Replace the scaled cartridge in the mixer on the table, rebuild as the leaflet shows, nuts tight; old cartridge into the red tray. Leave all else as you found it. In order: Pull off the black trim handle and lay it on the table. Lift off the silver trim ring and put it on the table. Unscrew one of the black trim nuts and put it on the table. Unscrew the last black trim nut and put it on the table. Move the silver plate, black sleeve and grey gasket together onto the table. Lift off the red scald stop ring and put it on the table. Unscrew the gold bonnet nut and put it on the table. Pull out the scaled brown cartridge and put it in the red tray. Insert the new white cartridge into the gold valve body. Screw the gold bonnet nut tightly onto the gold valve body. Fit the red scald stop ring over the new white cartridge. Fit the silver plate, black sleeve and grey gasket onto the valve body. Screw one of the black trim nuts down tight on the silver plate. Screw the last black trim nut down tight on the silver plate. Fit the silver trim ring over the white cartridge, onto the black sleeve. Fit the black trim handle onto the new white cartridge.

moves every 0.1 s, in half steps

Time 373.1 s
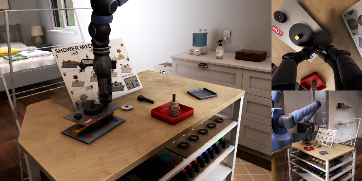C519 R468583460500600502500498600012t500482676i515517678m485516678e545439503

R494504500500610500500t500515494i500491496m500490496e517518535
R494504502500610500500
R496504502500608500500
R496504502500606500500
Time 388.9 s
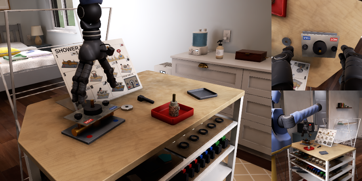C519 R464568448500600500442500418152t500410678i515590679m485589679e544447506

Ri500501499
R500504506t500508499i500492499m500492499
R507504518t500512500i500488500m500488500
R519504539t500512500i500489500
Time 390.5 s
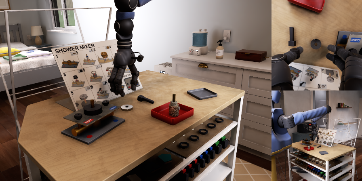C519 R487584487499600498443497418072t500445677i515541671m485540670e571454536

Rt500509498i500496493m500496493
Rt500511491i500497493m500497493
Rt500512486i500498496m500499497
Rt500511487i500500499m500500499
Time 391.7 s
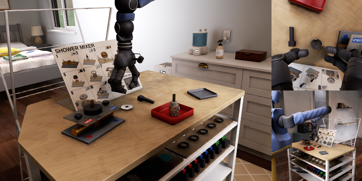C519 R488584487499600498443498418046t500465659i515533659m485534660e571455537

R496518500
R496534500
R496548500e512506510
R496556502e510510510
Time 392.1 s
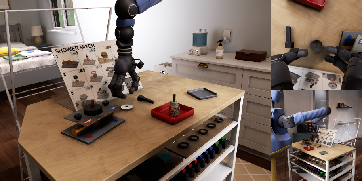C519 R487591488499600498443498418048t500464659i515535660m485534660e570458536

R496560500e508518510
R498560500e512516512
R496548500
R496536500
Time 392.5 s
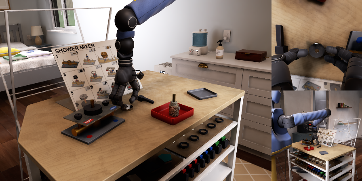C519 R487601488499600498443498418048t500464659i515535660m485534660e568465536

R496520500
hold
hold
R498504502
R498508502
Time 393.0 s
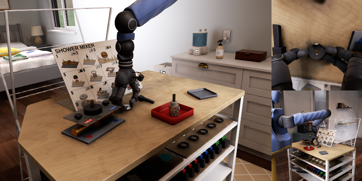C519 R487603488499600498443498418048t500464659i515535660m485534660e567467536

R498512500
R496514500
R496512500
R498512500
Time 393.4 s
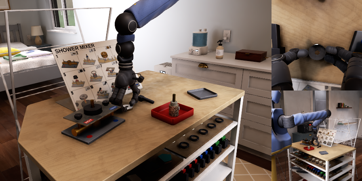C519 R487605488499600498443498418048t500464659i515535660m485534660e567468536

R498514500
R498504500
Rt500500501
R496504500
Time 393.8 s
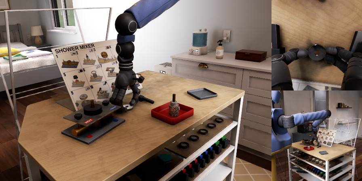C519 R488605488499600498443498418048t500464658i515535660m485534660e567468536

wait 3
Rt500501500i500498500m500499500
R496506498t500505500i500495500m500495500
hold
R498506500t500499500i500499500m500495500
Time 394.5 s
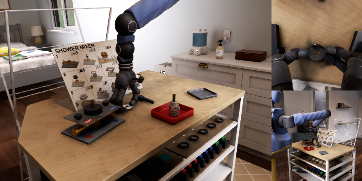C519 R487605488499600498443498418044t500466659i515532660m485532661e567468536

Rt500501500i500498499m500498499
Rt500506498i500494498m500495498
Rt500511496i500491496m500492496
Rt500512496i500491497m500491496
R496502500t500513495i500489496m500489496
R496488500i500489497m500489497
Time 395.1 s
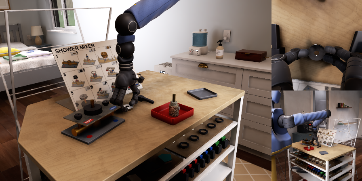C519 R488605488499600498443498418041t500467658i515531659m485530660e567468536

R494468498
R490446490
R483432479e518440503
R475426469498500500500e510436494
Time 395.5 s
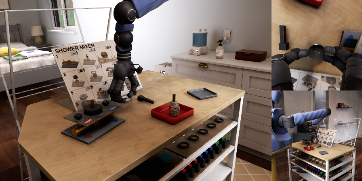C519 R486592485498600498443497418041t500467658i515530660m485530661e568462536

R469428461498500500500e504436488
R463438455
R460454449
R452464438
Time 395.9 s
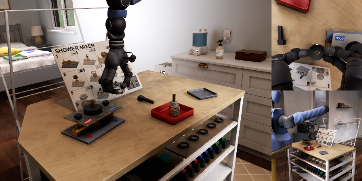C519 R478580475498600497442496418041t500467658i515530660m485530661e564454530

R444466426498500500500e467466459
R441470420e464466453
R439470420e464468451
R442476424e466474451
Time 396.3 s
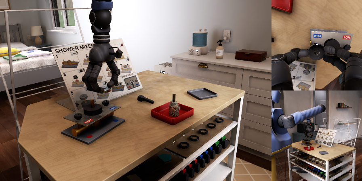C519 R466572458498600496442496418041t500467658i515530660m485530661e553451518

R446482432e469480455
R456496445498500502500e479484467
R467508459
R481522477
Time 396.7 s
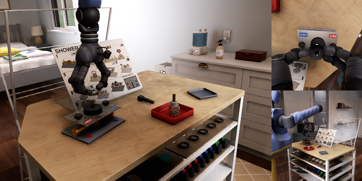C519 R459571448497600496443495418041t500467658i515530660m485530661e545451508

R490530490
R494524498
hold
hold
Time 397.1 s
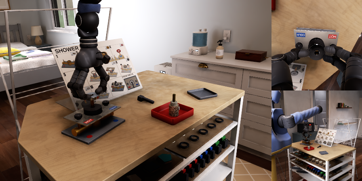C519 R458575447497600496443494418041t500467658i515530660m485530661e543454507

hold
hold
R496508498
R496512498
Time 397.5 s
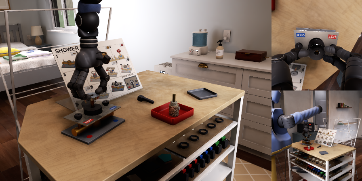C519 R458575447497600496443494418041t500467658i515530660m485530661e543454507

R496514498
R496514500
R496514500
R496514500
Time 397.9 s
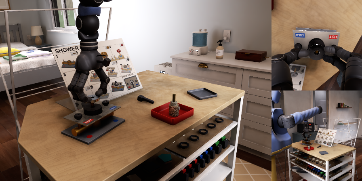C519 R458577447497600496443494418041t500467658i515530660m485530661e543456507

R496514498
R496516498t500512496m500489495
R496516498
R496514500
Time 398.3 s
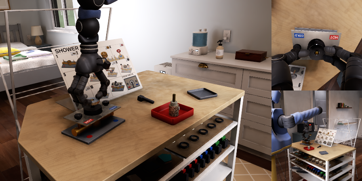C519 R458580447497600496443494418041t500467658i515530660m485530661e542457507

R496514500
R496514500
R496514498
R496514498
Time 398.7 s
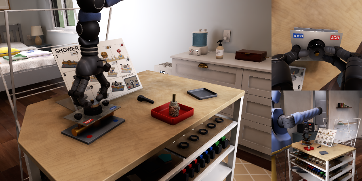C519 R458582447497600496443494418041t500467658i515530660m485530661e542459507

R496514498
R496514500
R496514500
R496512500
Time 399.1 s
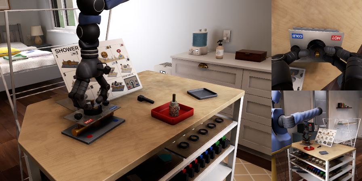C519 R458584447497600495443494418041t500467658i515530660m485530661e542460507

R496510498
hold
R496504500
hold
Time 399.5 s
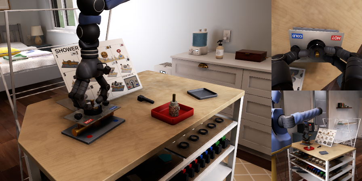C519 R458584447497600495443494418041t500467658i515530660m485530661e542461507

hold
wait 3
R498504498t500509497i500492498m500491496
Rt500503499i500497499m500497499
Rt500499500i500501500m500501500
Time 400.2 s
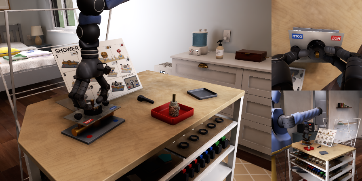C519 R458584447497600495443494418041t500467659i515530660m485530661e542460507

R496502500t500498500i500502500m500502500
R496488500t500497500i500504500m500504500
R496474500t500497500
R496466498t500498500m500503500
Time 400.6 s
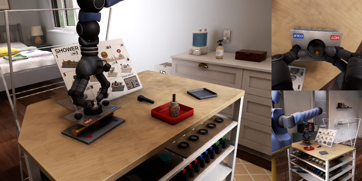C519 R458580447497600495443494418047t500464659i515533660m485533661e542459508

R496470498
R496482500t500501500
hold
hold
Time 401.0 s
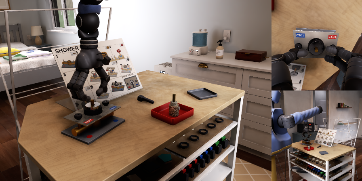C519 R459576447496600496443494418049t500463659i515534660m485535661e543456508

hold
R500494504t500504500i500496500m500496499
R506484512502500500500t500505500i500495500m500495499
R515486527t500504500i500495500
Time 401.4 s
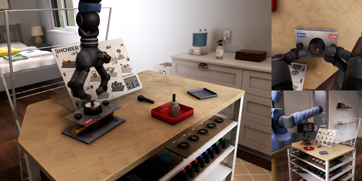C519 R459574448496600496443495418043t500467659i515532660m485532660e544455509

R525496541504500502500i500499500m500499500e543464541
R538504559504500502500t500504499i500498499m500498499e556466556
R550508572504500502500t500503500i500498500m500497500e568470568
R553522578504500502500t500503499i500496499m500497499e572482572
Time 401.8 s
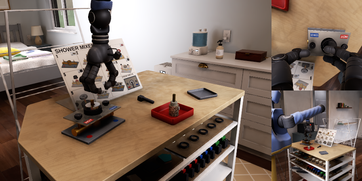C519 R468573460494600499443496418036t500471658i515529660m485529659e553452518

R553532580506500502500t500507497i500493498m500494498e572488570
R553538578506500502500t500501500i500499500m500499500e572492566
R553538578504500502500t500504498i500496499m500496499e574492564
R554540576504500502500t500496502i500503502m500502502e576494563
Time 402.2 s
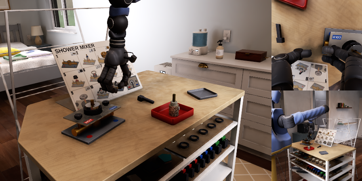C519 R480580477492600502443497418029t500474657i515525659m485526659e565453531

R553540578506502504500e578498561
R553540578506502504500i500503501e580498559
R553538578506500502500e582498557
R553540578506500502500e580500553
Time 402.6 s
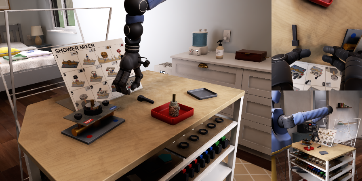C519 R492587494489599506442498418034t500471658i515527660m485527660e578456542

R550538574504500502500e582500551
R542534563504500502500e577500545
R534528551504500502500e565496534
R523524533
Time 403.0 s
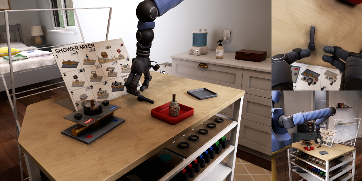C519 R502594507487599509442500418034t500471659i515527660m485527660e590460550

R507520518
R500516506
R498508502
hold
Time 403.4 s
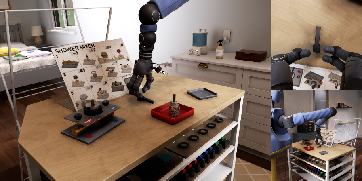C519 R503596510487599509442500418034t500471659i515527660m485527660e591461551

hold
R496518500500502500500
R496532500
R496538500502502500500
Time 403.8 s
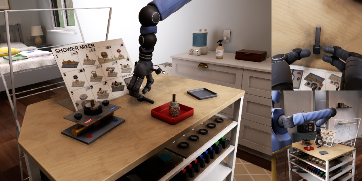C519 R503599510487599509442500419034t500471659i515527660m485527660e591463551

R498532502502504500500
R498520502
hold
hold
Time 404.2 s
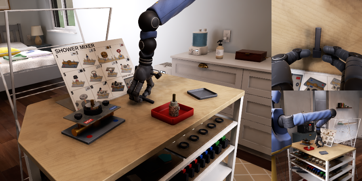C519 R503603510487599510440500420034t500471659i515527660m485527660e590466551

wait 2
Rt500507500i500495500m500495500
hold
Ri500495500m500495500
Rt500503500i500495500m500495500
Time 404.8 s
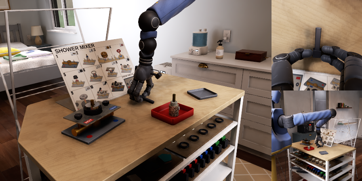C519 R503603510487599510440500420023t500477659i515523660m485523660e590466551

Ri500495500m500495500
Rt500497500i500495500m500499500
Rt500500499i500499499m500498499
Rt500505496i500496497m500495497
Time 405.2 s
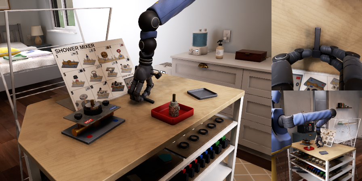C519 R503603510487599510440500420022t500476659i515519660m485521660e590466551

Rt500511495i500494497m500492496
Rt500507496i500496497m500494497
Rt500508497i500494498m500493497
hold
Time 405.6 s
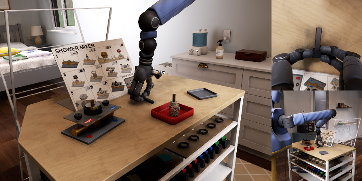C519 R503603510487599510440500420018t500479657i515519659m485520659e590466551

hold
R496486500t500508497i500493497m500492497
R494470498i500492497e526462507
R488460488498500498500t500509496m500491497e520454503
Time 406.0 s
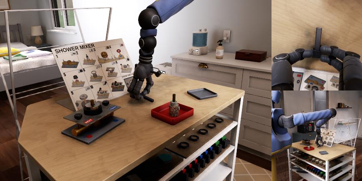C519 R503600510487599510440500420017t500479658i515518659m485519659e590463551

R479460473t500509496e504456494
R465466457498498496500t500510495i500493497m500491496e486464486
R456472443496498494500t500511495i500492497m500489496e469468475
R446474430e457468467
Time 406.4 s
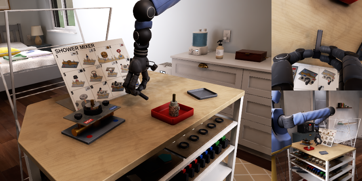C519 R498592502489599508441500419016t500479658i515516659m485519660e584459546

R440470424498500496500t500512494m500489495e453466462
R441468420496500494500e451466458
R441466420496500494500e453464456
R439468420496500496500e453468454
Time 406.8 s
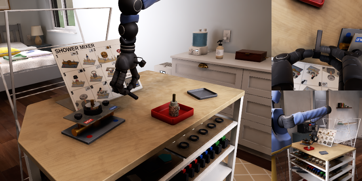C519 R486585485492600506441500419016t500479658i515516659m485519660e569455535

R439468420496500496500e454472452
R439470420496500496500e456470451
R439468420496500496500e456468447
R439468420498500496500
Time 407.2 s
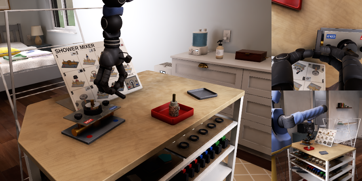C519 R474577468495600503441500419016t500479658i515516659m485519660e556452522

R441468422498498496500
R444472426496498496500
R448476434496500496500e470470449
R458488447
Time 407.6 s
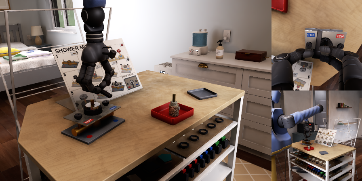C519 R462570453498600501441500419016t500479658i515516659m485519660e545450509

R467502461498500498500
R481520477
R488530492498500498500
R496524498
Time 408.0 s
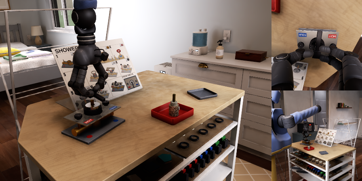C519 R458573447500600500441500419016t500479658i515516659m485519660e541453503

hold
hold
hold
hold
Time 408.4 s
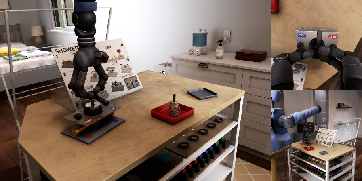C519 R459573447500600500441500419016t500479658i515516659m485519660e541453503

R496508500500496500500
R498514500500494500500
R498516500500494500500
R498514498
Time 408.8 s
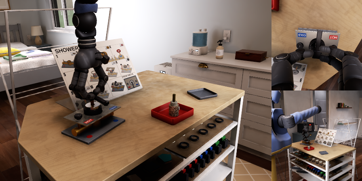C519 R459575447499600500444500417016t500479658i515516659m485519660e541454504

R496504500500500500500
R496502500
hold
hold
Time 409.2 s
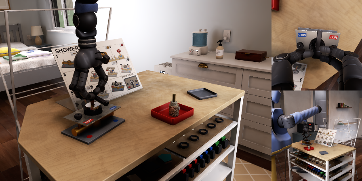C519 R459575447499600500444499417016t500479658i515516659m485519660e541454504

hold
hold
R496506498500498498500
R496508498
R496512498
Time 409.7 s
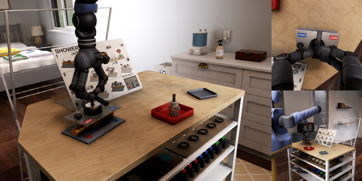C519 R459575447500600500445500417016t500479658i515516659m485519660e541454504

R496516500
R496502500
R496502500i500494498m500488495
hold
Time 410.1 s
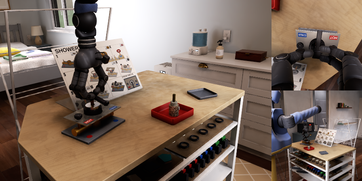C519 R459575447500600500445500417016t500479658i515516659m485519660e541454504

hold
hold
hold
R496504498500502500500
R496506498500506500500
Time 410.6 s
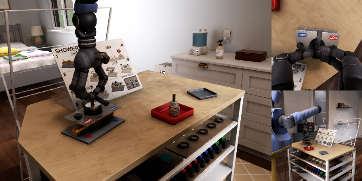C519 R459575447500600500444500417016t500479658i515516659m485519660e541454504

R496508500500512500500
R496508500500514498500
R496508500500512498500
R496508500500502500500
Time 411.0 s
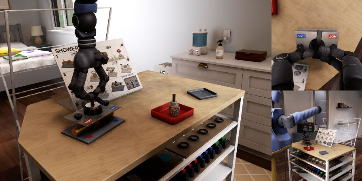C519 R459575447500600500438500422016t500479658i515516659m485519660e541455504

R496508500500492500500
R496508500500486498500
R496508500500486498500
R496508500500486500500
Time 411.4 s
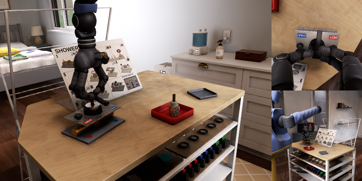C519 R459575447500600500444500417016t500479658i515516659m485519660e541455504

R496508500500486500500
R496510500502484500500
R496508500502488500500
R496508498500498498500
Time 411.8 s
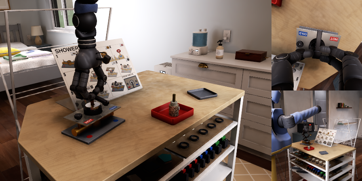C519 R459575447499600500452500412016t500479658i515516659m485519660e541454503

R498508500500508498500
R496508500500514500500
R496508500500514500500
hold
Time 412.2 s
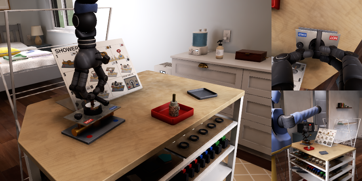C519 R459575447500600500446500416016t500479658i515516659m485519660e541455504

hold
hold
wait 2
R498506500
R496506498
